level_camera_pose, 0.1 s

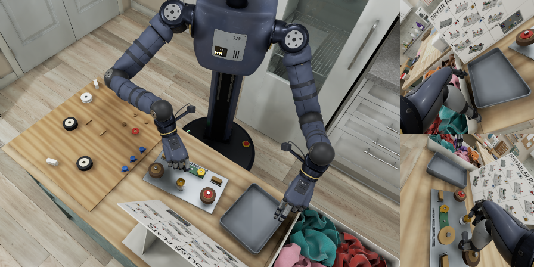R -26 969 549, 1 100 1, 46 0 -89, 25, tips 16 19 107, 17 75 108, 6 43 74, -10 40 66, -22 39 60. L 335 957 395, 0 100 0, 54 0 84, 96, tips 15 12 123, 24 -105 124, 6 -106 125, -10 -40 66, -21 -39 60. Base. Camera 1075, 4 82 58, 100 -5 0
R493742387501600501546500411025t500500500i500500500m500500500r500500500l500500500 L584739349500600500554500584096t500500500i500500500m500500500r500500500l500500500 B500500500

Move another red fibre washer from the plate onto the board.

R503742378500600500542500409025t500501500 Ll500500499
